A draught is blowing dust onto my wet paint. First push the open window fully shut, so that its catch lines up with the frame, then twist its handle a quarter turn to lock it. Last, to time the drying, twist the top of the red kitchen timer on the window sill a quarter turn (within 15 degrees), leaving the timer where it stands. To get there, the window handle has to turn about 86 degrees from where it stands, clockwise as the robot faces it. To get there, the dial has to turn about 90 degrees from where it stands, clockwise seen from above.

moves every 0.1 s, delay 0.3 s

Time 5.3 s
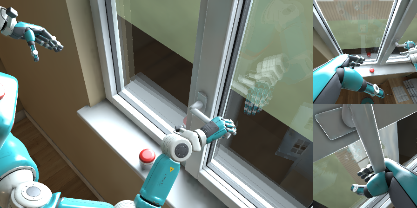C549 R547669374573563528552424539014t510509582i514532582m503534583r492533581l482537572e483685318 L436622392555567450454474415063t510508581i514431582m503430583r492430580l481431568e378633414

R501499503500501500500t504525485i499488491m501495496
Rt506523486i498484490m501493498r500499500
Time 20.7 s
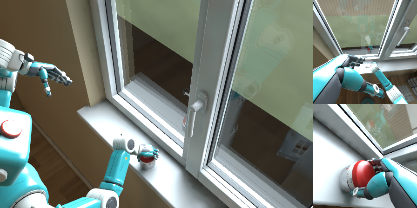C549 R490761409501600501596499529055t508501582i515566582m503566582r491562580l482560571e458734353 L436652393555567450454474415063t510508581i514431582m503430583r492430580l481431568e386666416

hold
hold
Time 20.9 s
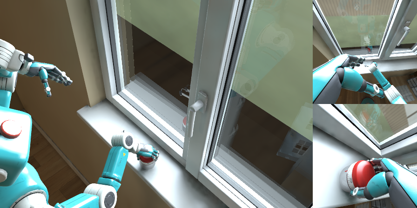C549 R490761409501600501599499516055t508501582i515566582m503566582r491562580l482560571e457732355 L436652393555567450454474415063t510508581i514431582m503430583r492430580l481431568e386666416

R500512496500501501500
hold
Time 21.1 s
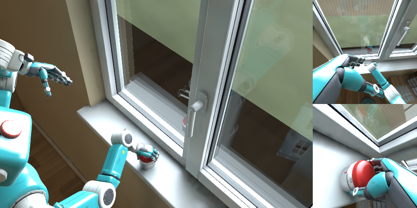C549 R490761409501600500599499511055t508501582i515566582m503566582r491562580l482560571e456732356 L436652393555567450454474415063t510508581i514431582m503430583r492430580l481431568e386666416

R500511497t503532494i498482501m499489500r501495500
R499506497t501511500i499494501m500496500r500498500
R499500498t500499500i500501500m500501500r500501500l500501500e504497499
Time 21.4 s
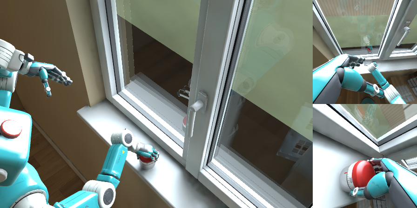C549 R490761409501600501599499510055t508501582i515566582m503566582r491562580l482560571e456732356 L436652393555567450454474415063t510508581i514431582m503430583r492430580l481431568e386666416

R499499498t500496500i500502500m500502500r500503500l500503499
R499498497t500495500i500502500m500504500r500505500l500505498
R497487496t502493499i499502500m500503501r501507500l500508496
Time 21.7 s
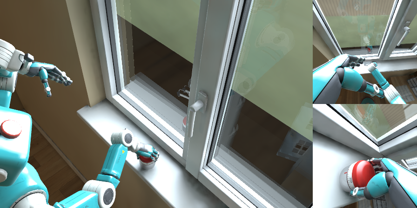C549 R490761409501600500599499510057t508501582i515567582m503568581r490563580l482560571e457732356 L436652393555567450454474415063t510508581i514431582m503430583r492430580l481431568e386666416

R496474494501500499500m500501501r501504500e509494498
R491463487505500496500t502498500r501502500l499504498e513499490
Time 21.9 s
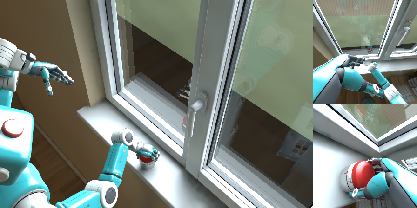C549 R491761410500600500600500510062t507497582i515569582m503568582r491565580l482562571e457732355 L437653394555567450455474415063t510508581i514431582m503430583r492430580l481431568e386666416

R486458478509500493500
R481462470513500491500
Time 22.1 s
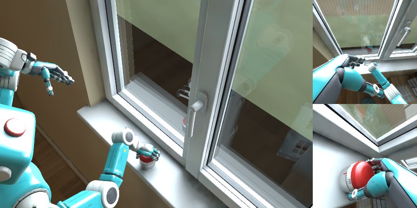C549 R490758409500600500600500510063t508493581i515570582m503571582r491569580l482567568e459731355 L437652394555567450455474415063t510508581i514431582m503430583r492430580l481431568e385666416

R478470466515500490500l500499500
R479480469514500491500
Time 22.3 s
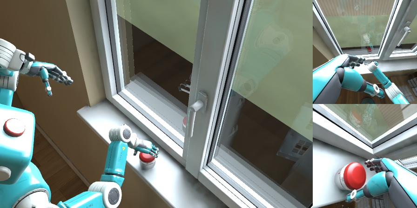C549 R488750407504600505599495509063t509491581i515570582m503570583r492570580l482569567e461733351 L436652394555567450455474415063t510508581i514431582m503430583r492430580l481431568e385666416

R483487474511500492500e495515482
R487491481508500494500e491513488
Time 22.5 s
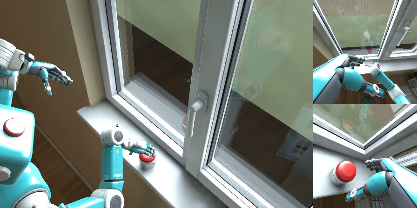C549 R484742401511598515599488509063t509492581i514570582m503570583r492570580l481569567e462737345 L436652393555567450454474415063t510508581i514431582m503430583r492430580l481431568e385666416

R491494487506500496500e491510493
R495497493e495505497
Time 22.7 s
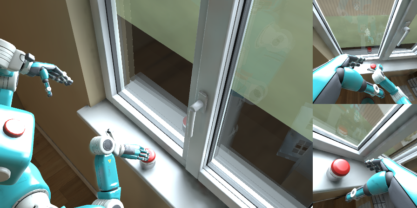C549 R480738394518595526598479507063t510492581i514570582m503570583r492570580l482568567e461740341 L436652393555567450454474415063t510508581i514431582m503430583r492430580l481431568e385666416

hold
hold
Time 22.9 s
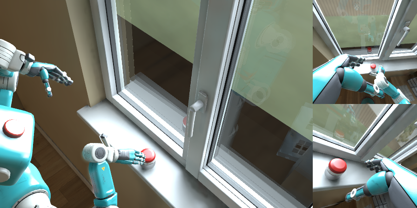C549 R478737391521593529597477506063t510492581i514570582m503570583r492570580l482568567e459742339 L436652393555567450454474415063t510508581i514431582m503430583r492430580l481431568e385666416

hold
hold
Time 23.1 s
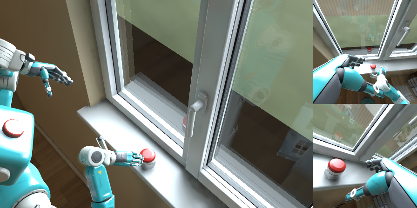C549 R478736390522593531597476506063t510492581i514570582m503570583r492570580l482568567e459743339 L436652393555567450454474415063t510508581i514431582m503430583r492430580l481431568e385666416

hold
hold
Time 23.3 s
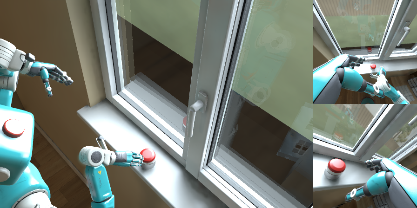C549 R478736391522593531597476506063t510492581i514570582m503570583r492570580l482568567e459743339 L436652393555567450454474415063t510508581i514431582m503430583r492430580l481431568e385666416

R500500499
hold
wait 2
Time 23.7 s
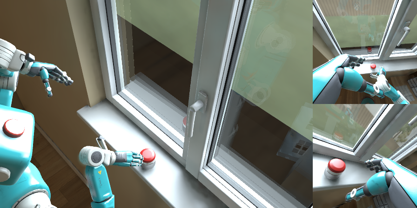C549 R478736391521593531597476506063t510492581i514570582m503570583r492570580l482568567e459743339 L436652393555567450454474415063t510508581i514431582m503430583r492430580l481431568e385666416

hold
hold
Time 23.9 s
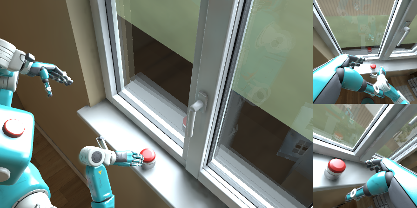C549 R478736391521593531597476506063t510492581i514570582m503570583r492570580l482568567e459743339 L436652393555567450454474415063t510508581i514431582m503430583r492430580l481431568e385666416

hold
hold
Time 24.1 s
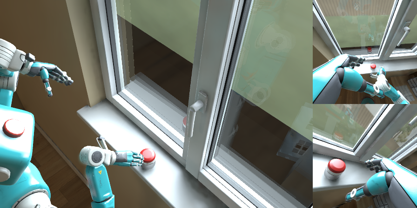C549 R478736391521593531597476506063t510492581i514570582m503570583r492570580l482568567e459743339 L436652393555567450454474415063t510508581i514431582m503430583r492430580l481431568e385666416

hold
hold
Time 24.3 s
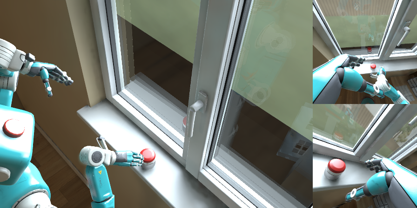C549 R478736391521593531597476506063t510492581i514570582m503570583r492570580l482568567e459743339 L436652393555567450454474415063t510508581i514431582m503430583r492430580l481431568e385666416

hold
hold
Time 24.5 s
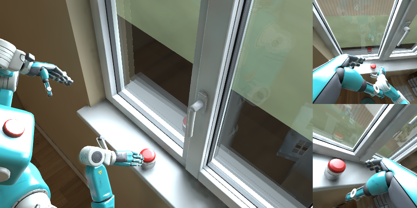C549 R478736391521593531597476506063t510492581i514570582m503570583r492570580l482568567e459743339 L436652393555567450454474415063t510508581i514431582m503430583r492430580l481431568e385666416

done
